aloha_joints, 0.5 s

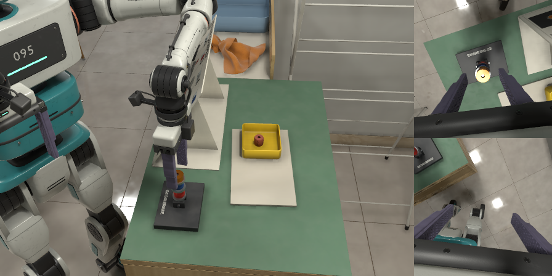R joints 105 43 -75 121 -67 106 -98, 338 -158 278, 0 0 -100, 0 -100 0, 128. L joints 102 31 -104 97 99 -81 -90, 469 130 132, 0 0 -100, -45 90 0, 70. Torso joints 397. Base. Camera 1024 -371 892, -50 55 -66, 75 66 -2
[1.778, 0.549, -1.812, 1.693, 1.731, -1.422, -1.570, 0.54, 1.833, 0.754, -1.306, 2.104, -1.167, 1.844, -1.709, 1.00, 0.397, 0.000, 0.000, 0.000]

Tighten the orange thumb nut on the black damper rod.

[1.914, 0.542, -1.756, 1.651, 1.862, -1.546, -1.602, 0.54, 1.834, 0.754, -1.305, 2.103, -1.166, 1.845, -1.710, 1.00, 0.396, 0.000, 0.000, 0.000]
